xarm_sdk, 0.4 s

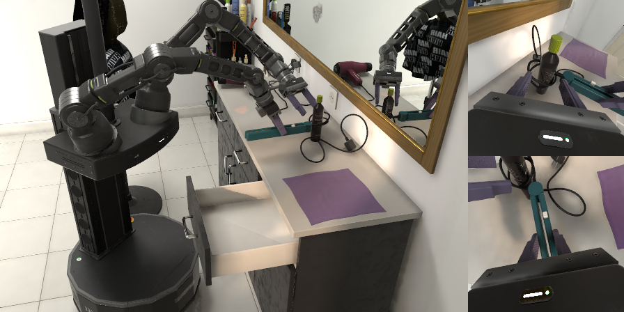R 541 339 892, 31 36 -88, 76 -65 0, 33. L 586 502 920, 80 -30 -53, -35 -94 0, 66. Camera 1185 -1046 1692, -45 73 -52, 85 53 0
right.set_servo_cartesian([540.8, 338.8, 892.0, 179.9, -28.0, 49.4])
right.set_gripper_position(258)
left.set_servo_cartesian([586.2, 502.4, 920.0, -179.7, -58.2, -20.7])
left.set_gripper_position(507)

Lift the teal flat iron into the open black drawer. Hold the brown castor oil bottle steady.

right.set_servo_cartesian([540.9, 338.8, 892.8, 179.9, -28.1, 49.4])
right.set_gripper_position(184)
left.set_servo_cartesian([560.9, 512.3, 862.7, -179.9, -58.2, -20.6])
